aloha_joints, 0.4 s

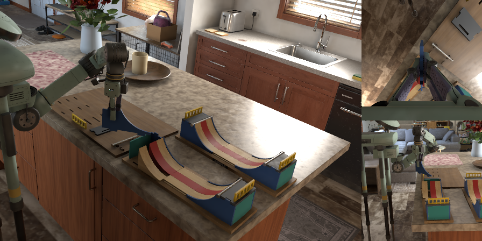R joints 4 118 60 97 55 112 118, 420 -358 191, -1 0 -100, 80 60 -1, 5. Torso joints 609. Base. Camera -341 -1360 837, 67 58 -46, 69 -71 10
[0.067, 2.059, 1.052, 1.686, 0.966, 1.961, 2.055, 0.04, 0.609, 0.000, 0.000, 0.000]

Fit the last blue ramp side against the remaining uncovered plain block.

[0.253, 2.043, 1.097, 1.516, 1.069, 2.012, 2.381, 0.00, 0.609, 0.000, 0.000, 0.000]
